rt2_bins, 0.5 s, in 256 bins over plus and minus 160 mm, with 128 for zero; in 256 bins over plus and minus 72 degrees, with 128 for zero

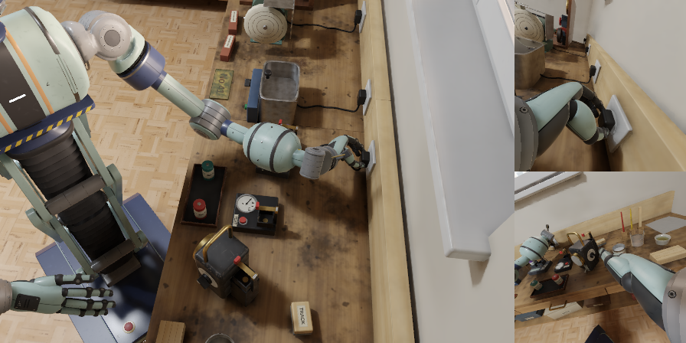R 399 -92 1036, -41 64 -66, 89 44 -12, 28, tips 55 104 74, 26 141 100, 4 153 102, -18 145 98. L 528 681 941, 49 59 -64, 77 -64 1, 28, tips 14 -27 123, 24 -71 126, 6 -70 125, -10 -43 56. Camera 895 -25 1918, -43 38 -82, 63 78 3

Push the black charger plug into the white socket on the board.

0 128 128 128 128 128 128 179 128 128 128 128 128 128 128 128 128 128 128 128 123 124 128 128 128 127 219 128 128 128 128 128 128 128 128 128 128 128 128
